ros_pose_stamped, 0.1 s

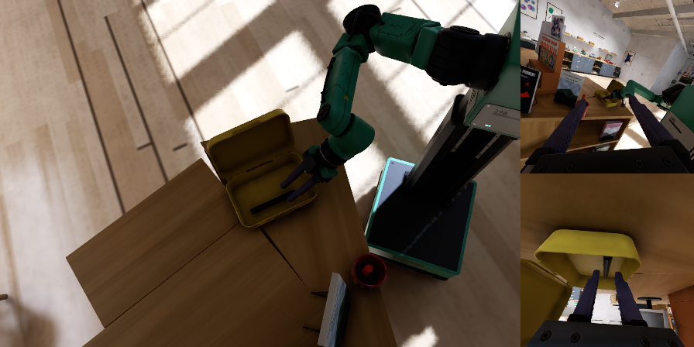R 350 -455 1016, 50 -51 -70, 72 69 1, 28. L 377 64 1260, 9 -99 -7, -89 -11 44, 80. Camera 653 -309 1923, -33 -23 -92, -35 93 -11
right_pose: {position: {x: 0.3503, y: -0.4545, z: 1.0164}, orientation: {x: 0.362, y: 0.848, z: -0.148, w: 0.358}}
right_gripper: {position: 0.0284}
left_pose: {position: {x: 0.3766, y: 0.0635, z: 1.2601}, orientation: {x: 0.636, y: -0.362, z: 0.386, w: 0.562}}
left_gripper: {position: 0.0800}

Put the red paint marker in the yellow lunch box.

right_pose: {position: {x: 0.3512, y: -0.4533, z: 1.0686}, orientation: {x: 0.421, y: 0.821, z: -0.096, w: 0.373}}
right_gripper: {position: 0.0424}
left_pose: {position: {x: 0.3763, y: 0.0639, z: 1.2601}, orientation: {x: 0.636, y: -0.362, z: 0.387, w: 0.562}}
